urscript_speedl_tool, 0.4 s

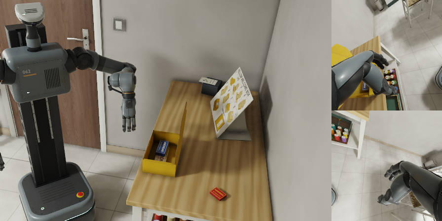R -657 954 1055, -17 97 16, 71 23 -67, 60, tips 17 8 124, 27 85 125, 6 85 125, -16 85 121. L -146 951 1390, -4 97 24, -17 -25 95, 69, tips 17 -4 124, 27 -89 125, 6 -89 125, -16 -89 121. Base. Camera 1870, 3 53 85, 100 -6 0

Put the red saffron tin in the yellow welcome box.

speedl(in_tool([0.002, 0.001, 0.000, 0.00, 0.00, 0.00]), a=5) # right
rq_move(95) # right
set_thumb([0.000, 0.000, 0.000]) # right
set_index([0.000, 0.000, 0.000]) # right
set_middle([0.000, 0.000, 0.000]) # right
set_ring([0.000, 0.000, 0.000]) # right
speedl(in_tool([-0.001, 0.002, -0.001, 0.00, 0.00, 0.00]), a=5) # left
rq_move(72) # left
set_thumb([0.000, 0.000, 0.000]) # left
set_index([0.000, 0.000, 0.000]) # left
set_middle([0.000, 0.000, 0.000]) # left
set_ring([0.000, 0.000, 0.000]) # left
set_base([0.121, 0.008, 0.325])
